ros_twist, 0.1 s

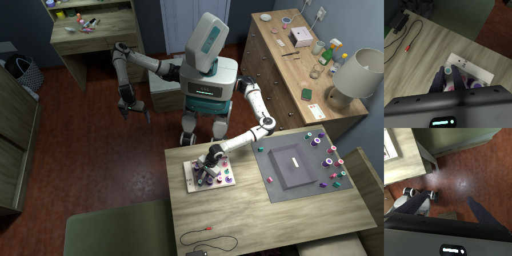R 381 -355 252, 0 0 -100, 0 -100 0, 128. L 622 75 105, 38 -22 -90, -50 -87 0, 22. Base. Camera 1007 124 1375, -49 -12 -86, -22 98 -1

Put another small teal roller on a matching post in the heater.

right_twist: {linear: {x: 0.000, y: 0.000, z: 0.000}, angular: {x: 0.00, y: 0.00, z: 0.00}}
right_gripper: {position: 0.128}
left_twist: {linear: {x: 0.000, y: 0.000, z: 0.000}, angular: {x: -0.02, y: -0.02, z: 0.00}}
left_gripper: {position: 0.037}
cmd_vel: {linear: {x: 0.000, y: 0.000}, angular: {z: 0.00}}
